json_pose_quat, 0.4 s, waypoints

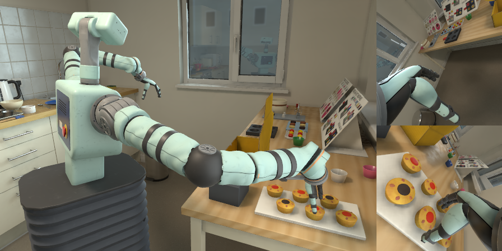R 503 -590 61, 9 -18 -98, 90 43 0, 69, tips 13 -1 105, 18 80 105, 3 81 105. L 439 349 254, 0 0 -100, -100 0 0, 81, tips 13 10 103, 18 -89 104, 3 -90 105. Base. Camera -186 -941 515, 53 79 -29, 83 -56 -2
{"right": {"position": [0.503, -0.590, 0.061], "rotation": [0.088, 0.531, 0.841, -0.053], "gripper": 0.069, "thumb": [0.013, -0.001, 0.105], "index": [0.018, 0.080, 0.105], "middle": [0.003, 0.081, 0.105]}, "left": {"position": [0.439, 0.349, 0.254], "rotation": [0.000, 0.707, -0.707, -0.001], "gripper": 0.081, "thumb": [0.013, 0.010, 0.103], "index": [0.018, -0.089, 0.104], "middle": [0.003, -0.090, 0.105]}, "base": [0.000, 0.000, 0.000]}

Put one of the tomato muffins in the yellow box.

{"right": {"position": [0.507, -0.590, 0.026], "gripper": 0.054, "thumb": [0.013, 0.007, 0.105], "index": [0.018, 0.070, 0.105], "middle": [0.004, 0.071, 0.105]}, "left": {"position": [0.439, 0.348, 0.253]}}
